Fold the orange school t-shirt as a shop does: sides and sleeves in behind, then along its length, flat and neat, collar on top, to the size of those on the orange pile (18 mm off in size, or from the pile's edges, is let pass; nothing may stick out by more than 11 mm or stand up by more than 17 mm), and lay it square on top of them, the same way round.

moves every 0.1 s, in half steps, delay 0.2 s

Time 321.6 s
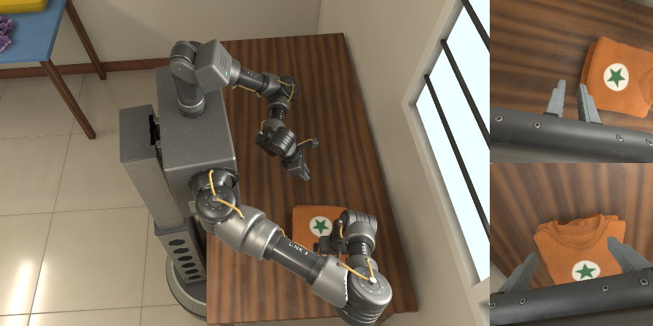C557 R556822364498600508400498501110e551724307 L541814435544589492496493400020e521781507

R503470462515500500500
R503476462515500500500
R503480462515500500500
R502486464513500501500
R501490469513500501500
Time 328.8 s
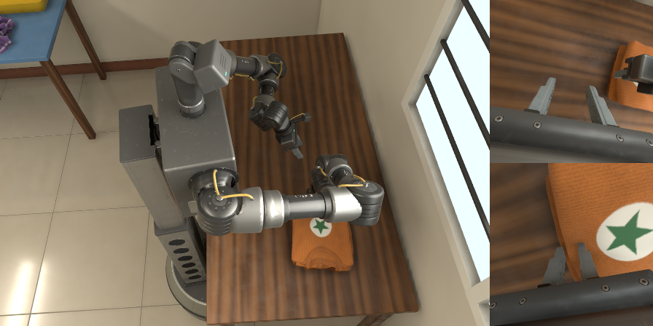C557 R551846418500600500495500400022e565739371 L537813462544589492496493400050e511777533

R500502496500500500497
hold
R498502496500500500497
R500502496
R500502496500500500497
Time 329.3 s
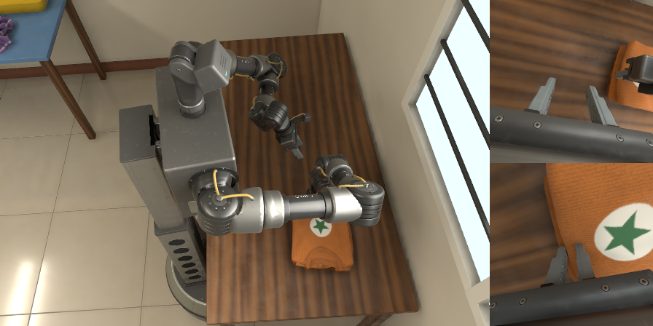C557 R551845417500600500495500400013e565739371 L537813462544589492496493400050e511778533

R499502494
R499502494500500500497
R499502494
R499504494500500500497
hold
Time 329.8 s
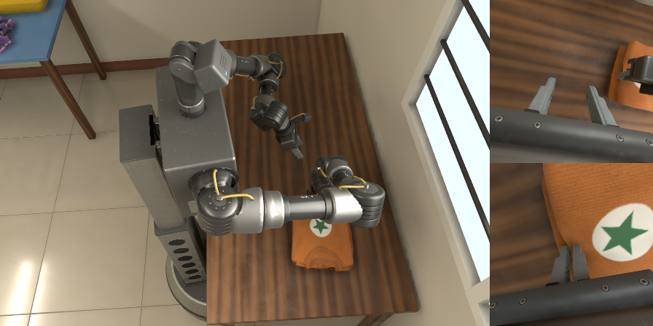C557 R550845416500600500495500400007e565739370 L537813462544589492496493400050e511777533

hold
hold
hold
R501506497500500500506
hold
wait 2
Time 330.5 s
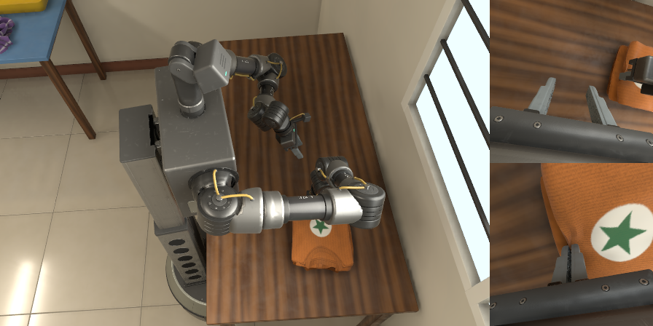C557 R550845416500600500495500400003e565739369 L537813462544589492496493400050e511777533

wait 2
R501502497
R500498500
R500498500
R500498500
R500498500
R501498502
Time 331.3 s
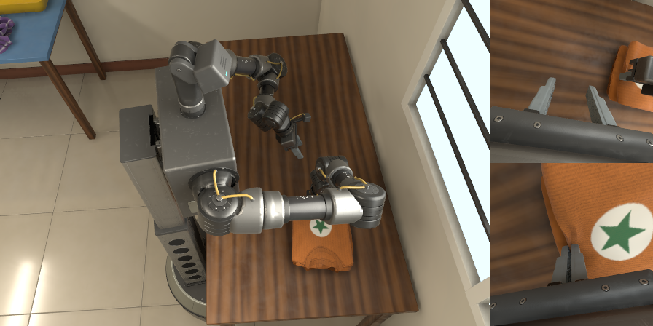C557 R550845416500600500495500400003e565739369 L537813462544589492496493400050e511778533

R500500504
R501502506
R501502508
R501500508
R501500506
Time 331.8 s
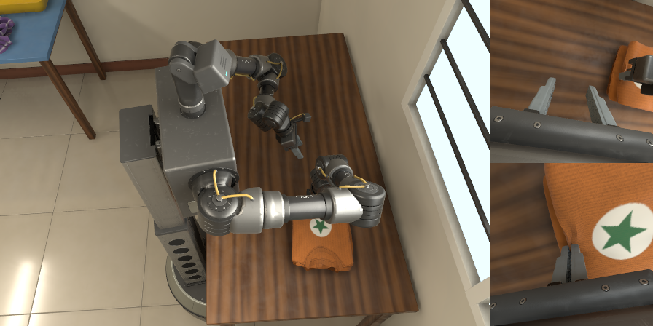C557 R550844417500600500495500400003e565739370 L537813461544589492496493400050e511777533

R501500506
R501500506
hold
hold
hold
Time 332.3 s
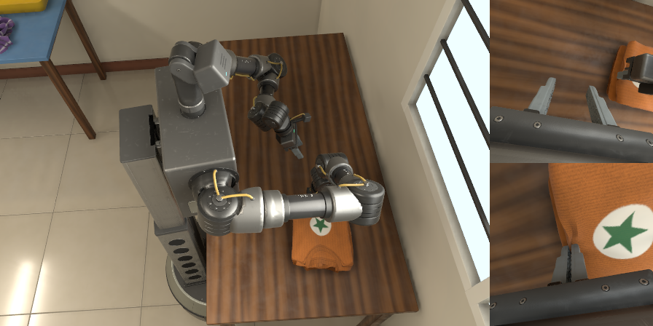C557 R551844419500600500495500400003e565739371 L537813461544589492496493400050e511777533

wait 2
R500500504
R501500506
R501502506
R501502506
R501500506
R500500504
